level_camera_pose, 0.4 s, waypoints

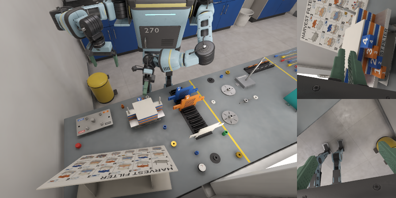R -249 487 580, 0 100 0, -100 0 5, 110. L -42 592 458, -15 23 -96, -9 97 24, 8. Base. Camera 726, -3 82 57, 100 4 0
R438622395500600500400500505110 L490648365485523404491597524008 B500500500

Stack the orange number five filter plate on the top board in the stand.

L506633365476559423475573563009
